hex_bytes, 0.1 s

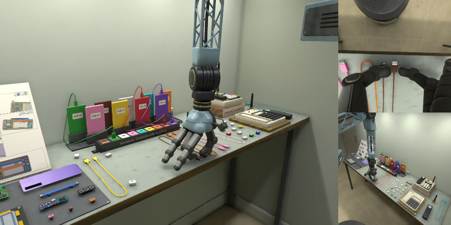R 104 401 787, -3 100 -3, -78 -4 -63, 16, tips 0 -20 156, 30 125 157, 0 19 160, -30 124 157. Base. Camera 1231, 0 29 96, 100 0 0

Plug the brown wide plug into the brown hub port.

7FF801811800800800E27800800800800800800800800800800800800800800800
